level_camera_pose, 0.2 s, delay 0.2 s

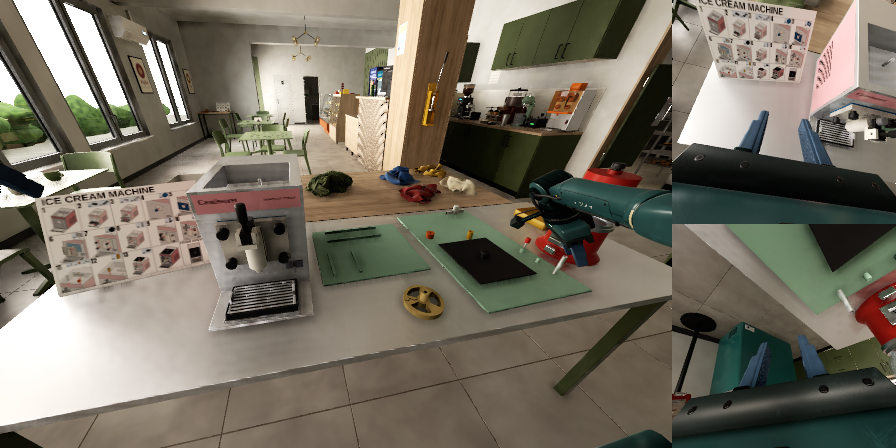R 606 354 450, 55 82 -17, 30 0 95, 39. L -471 119 303, -13 77 63, 98 0 20, 43. Base. Camera 531, 0 50 86, 100 0 0
R652588363555582483530500595039 L382530326487577563598500520043 B500500500

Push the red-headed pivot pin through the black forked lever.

B511439534
